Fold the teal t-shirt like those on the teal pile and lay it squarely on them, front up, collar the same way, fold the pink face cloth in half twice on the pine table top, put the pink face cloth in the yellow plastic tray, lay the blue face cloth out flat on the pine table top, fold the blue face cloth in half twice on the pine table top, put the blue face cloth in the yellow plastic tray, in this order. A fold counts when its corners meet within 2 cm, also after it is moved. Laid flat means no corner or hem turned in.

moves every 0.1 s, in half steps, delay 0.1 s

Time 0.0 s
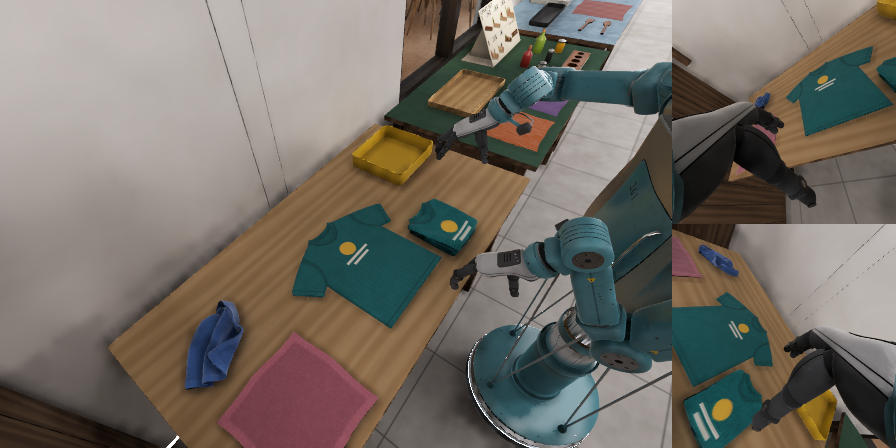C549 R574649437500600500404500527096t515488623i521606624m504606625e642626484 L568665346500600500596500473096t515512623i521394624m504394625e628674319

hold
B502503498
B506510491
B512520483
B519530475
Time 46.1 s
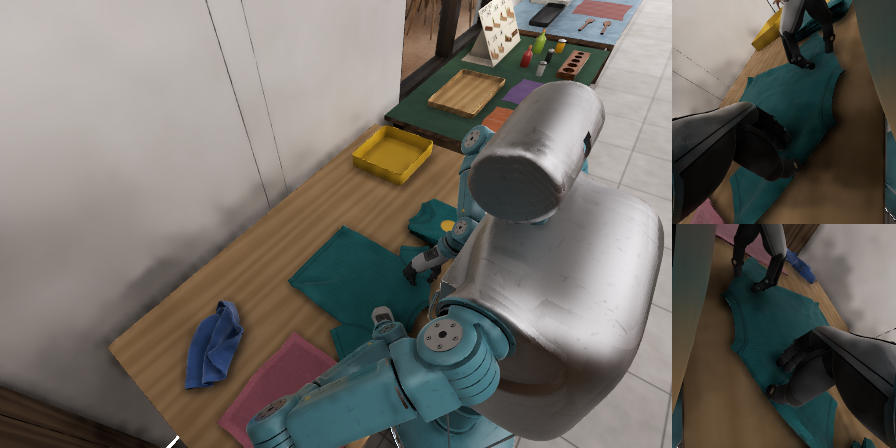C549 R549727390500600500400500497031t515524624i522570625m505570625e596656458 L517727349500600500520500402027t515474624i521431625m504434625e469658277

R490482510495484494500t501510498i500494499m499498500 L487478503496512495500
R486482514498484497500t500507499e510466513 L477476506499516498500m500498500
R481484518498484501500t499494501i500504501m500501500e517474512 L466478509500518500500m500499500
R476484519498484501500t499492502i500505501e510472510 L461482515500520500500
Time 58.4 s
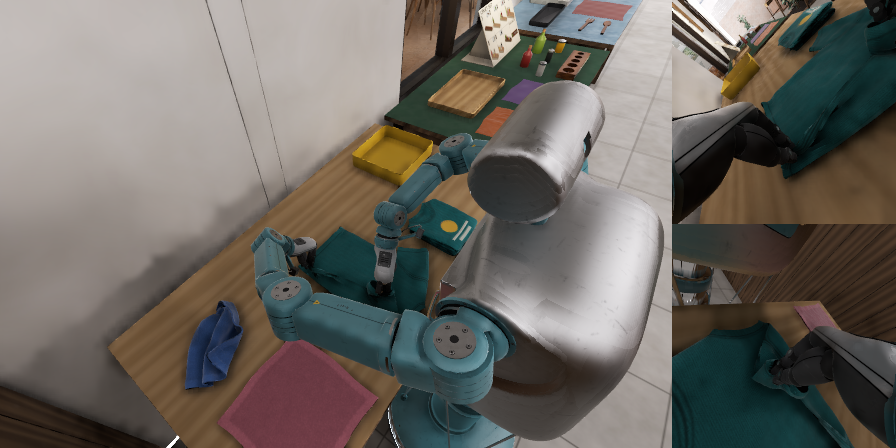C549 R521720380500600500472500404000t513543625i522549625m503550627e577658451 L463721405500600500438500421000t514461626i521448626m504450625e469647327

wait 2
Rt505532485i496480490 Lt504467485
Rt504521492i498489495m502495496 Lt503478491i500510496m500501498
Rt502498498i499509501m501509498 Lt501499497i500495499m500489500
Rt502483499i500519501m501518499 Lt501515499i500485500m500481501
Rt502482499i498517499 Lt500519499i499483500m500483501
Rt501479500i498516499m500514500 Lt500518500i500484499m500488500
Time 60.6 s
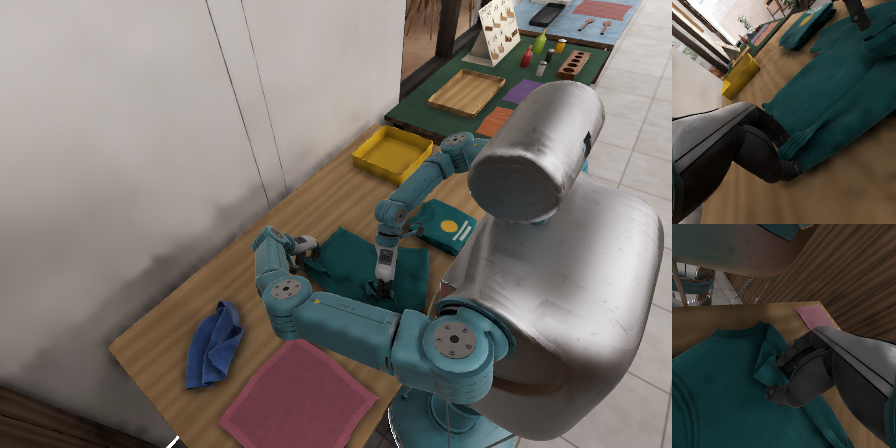C549 R522718381500600500472500404034t515522624i521571626m504571625e578657452 L463720406500600500438500421034t515477624i521429625m504429625e469646328

R507480515500508500500 L504484505
R508476519500508500500 L504482505
R510472523500510500500 L504478505
R511468524500512500500 L505476506
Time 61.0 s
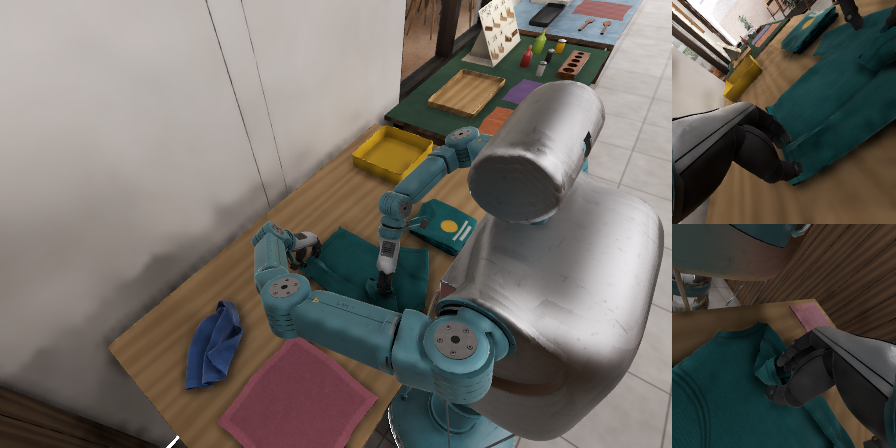C549 R523714385500600500467500406034t515522624i521571626m504571625e581655454 L464717407500600500438500421034t515477624i521429625m504429625e469644327

R510468525500510500500e522474518 L505476506
R505482516500506500500 L504486505
R502494506
hold
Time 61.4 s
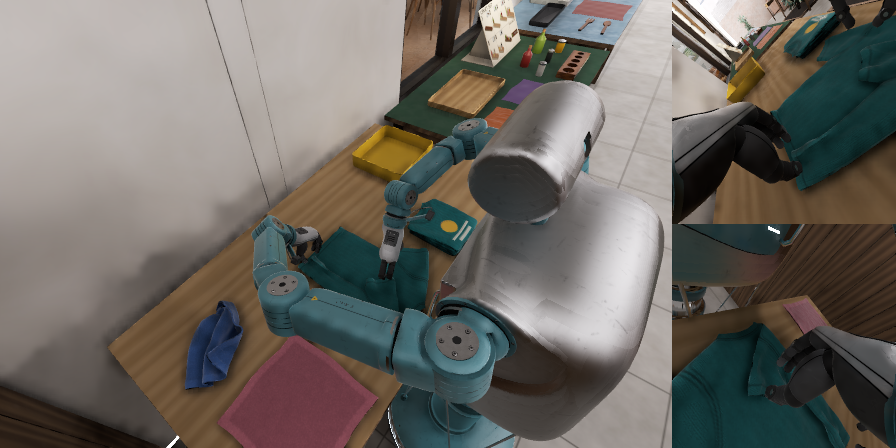C549 R525709389500600500461500408034t515522624i521571626m504571625e586650458 L465713408500600500438500421034t515477624i521429625m504429625e468642327

hold
R507500528500504500500t500503500i500498500m500498500 L502496463500496500500t500498500i500502500m500502500e478480456
R510500558500508500500t500504499i500496499 L506494427500490500500t500496500e462468416
R512500570500508500500t500502500i500498500m500498500 L513494416500488500500t500498500i500501500e464468406
R508502568500508500500t500503500i500497500 L522496424500488500500t500497500i500502500m500502500e476472417
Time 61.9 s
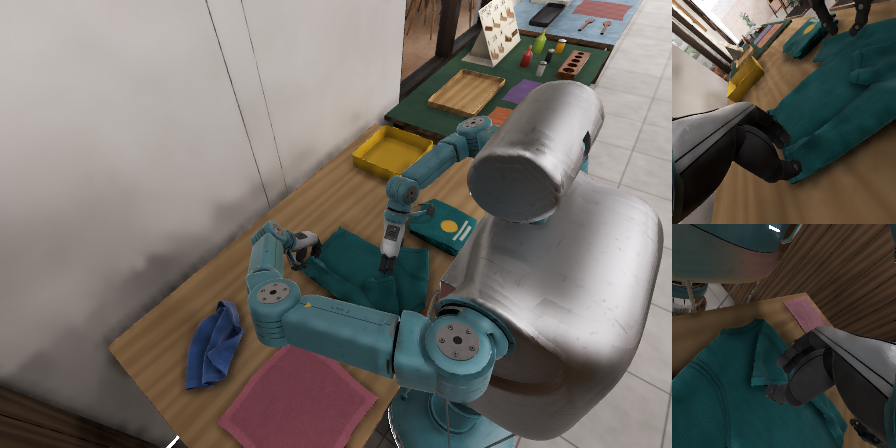C549 R526709395500600500458500409030t516524624i521569625m504570625e591649460 L465712400500600500441500419031t515476624i521431625m504430625e464638319

R499502567502508499500t500506499i500496499m500498499 L528498435500488500500t500501500i500500501m500501500e483472430
R493500562502508499500t499500500i500501500m500499500 L533498441500488497500t500501500e489472440
R485500555500508500500 L538500448500490497500
R478500550500508500500 L544498455500490500500i500500499
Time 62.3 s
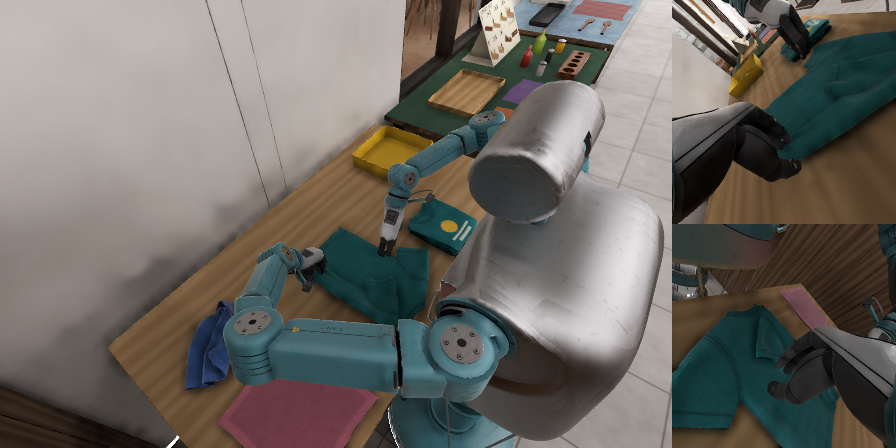C549 R526709409500600500453500412024t515528624i521566625m504568625e598647462 L471711386500600500449500414029t515475624i521431626m504432625e460632303

R469502548500508500500m500501500 L556500464498490501500
R459504545500508500500 L566500471499488498500e500472490
R453506547500508500500t500499500 L581502480499488498500e499496493
R447508549502508499500 L593502488499490498500e501532494
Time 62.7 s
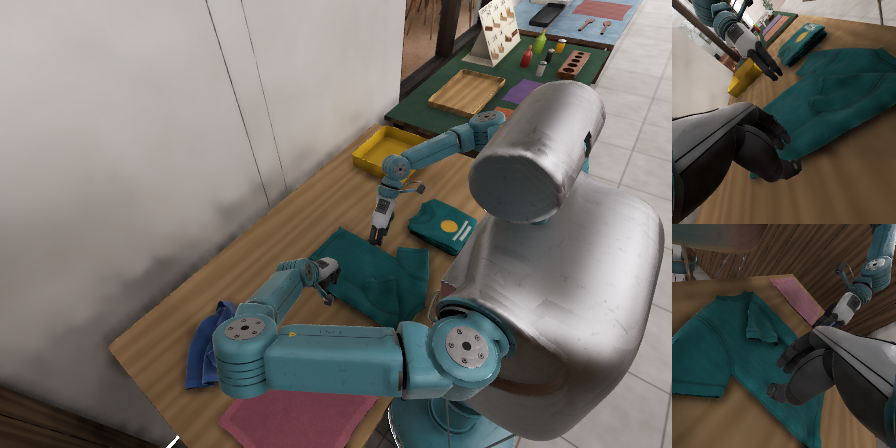C549 R520709420500600499448499415028t515525624i521569625m504569625e597647461 L482711378499600500456500410029t515475624i521431625m504432625e459625298

R447510549502508499500 L595504501499490498500e501552502
R447510546501508502500 L591502512502490499500e505558516
R454512541501506502500 L583502521503490500500e508554532
R460510534500504500500 L573502529
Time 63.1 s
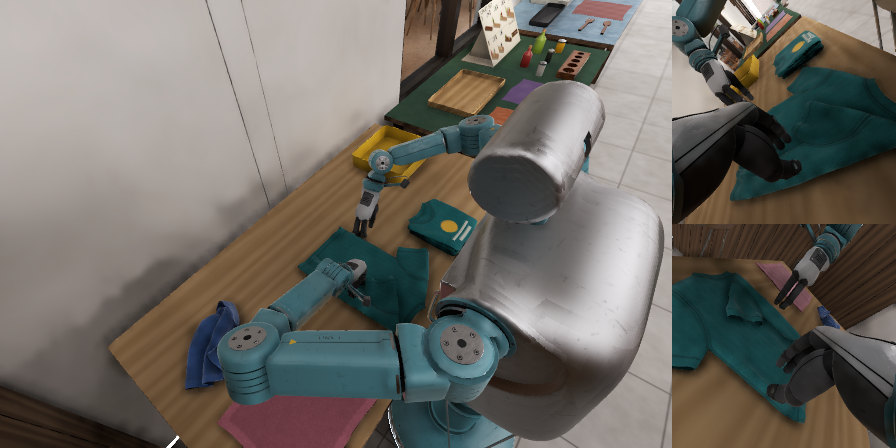C549 R509711430500600500443500418029t515525624i521569625m504569625e589649459 L502712377500600499462500407029t515475624i521431625m504432625e460634298

R467510526500504500500 L565504538500496500500
R469510519501504502500 L559506545500496500500
R471510515 L558508551500496500500
R474510513500502500500 L559508555
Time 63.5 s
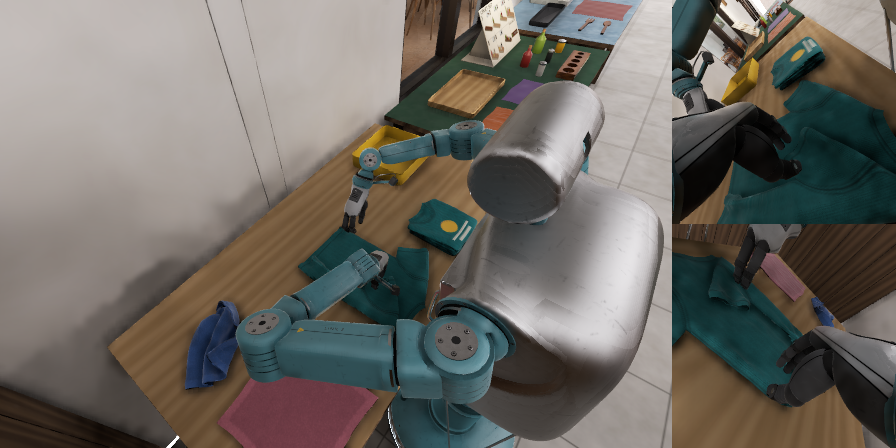C549 R501713436500600499440500420029t515525624i521569625m504569625e582650456 L517713385500600500466500406029t515475624i521431625m504432625e463643310

R475512510500504500500 L560508560502498499500e534526575
R475512507 L561508561e538522574
R477510506 L557508560500498500500e542522569
R480510503 L552510556e542520563
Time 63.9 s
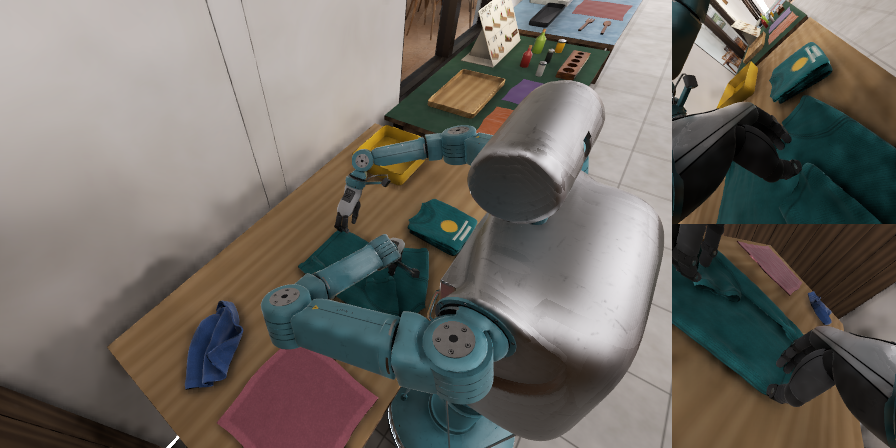C549 R495716438500600499439500421029t515525624i521569625m504569625e576652453 L530715397500600500468500405029t515475624i521431625m504432625e470649326

R484510502 L546510548e539516553
R490510503500502500500 L538510542e536514543
R494508502 L531510536e532512534
R496508501 L528510532e528510529
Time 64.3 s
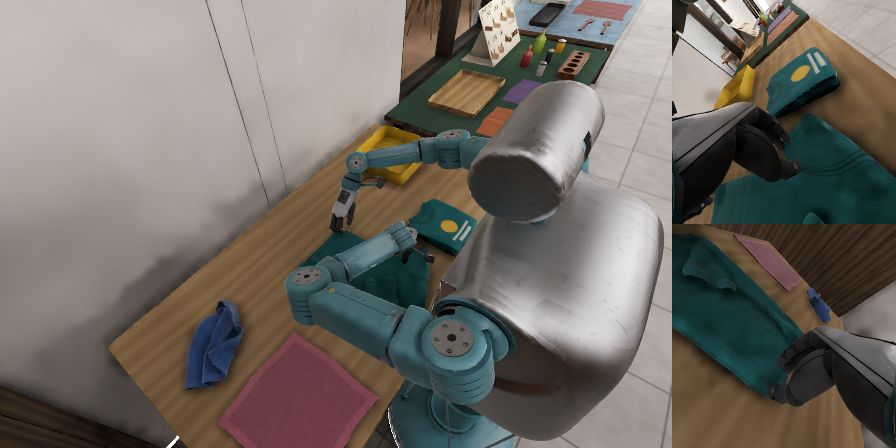C549 R492718439500600499439500421029t515525624i521569625m504569625e572653450 L540717408500600499468499405029t515475624i521431625m504432625e478652338

R496508501 L525510529e527510525
R496508501 L523510525e525510521
R497508500 L520510522503498500500e524514517
R497508500 L518512519e523520510
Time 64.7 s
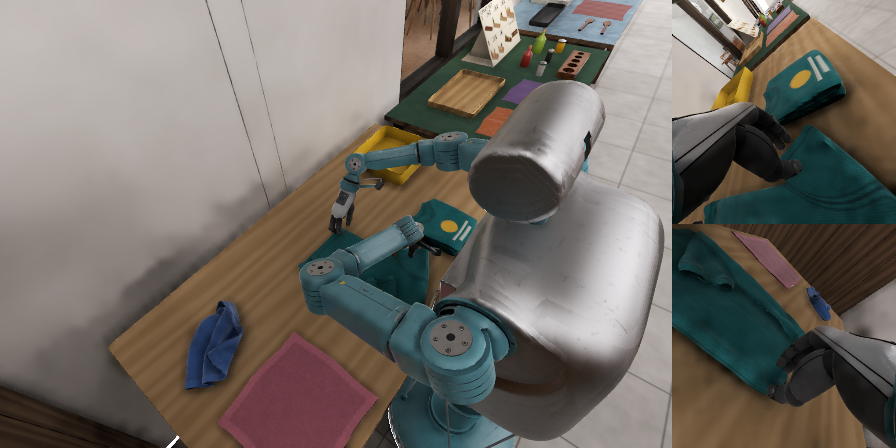C549 R491720439500600499438500421029t515525624i521569625m504569625e570653449 L545719415500600499468499405029t515475624i521431625m504432625e484655344

R498508501 L512512516e521524504
R500508500 L510512513e517522502
L505508506e508514501
Le503506500
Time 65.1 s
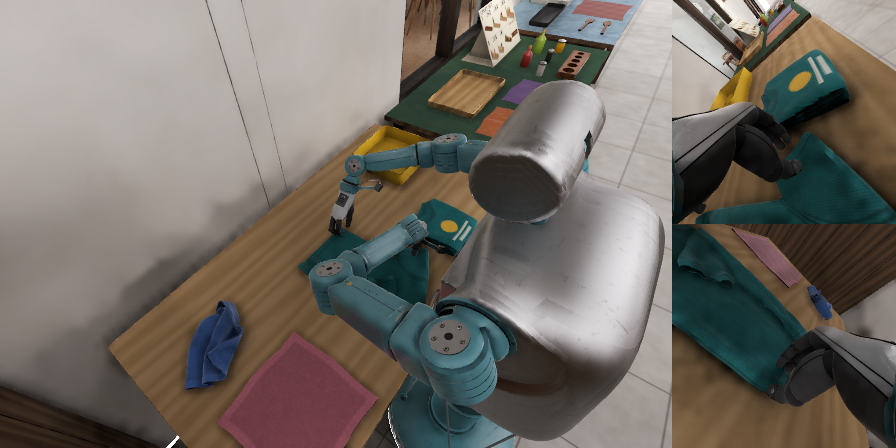C549 R491721439500600499438500421029t515525624i521569625m504569625e570654448 L548722418500600500469500405029t515475624i521431625m504432625e489659346

hold
hold
R500506500 L500506500
R498514501 L500514500e507518492
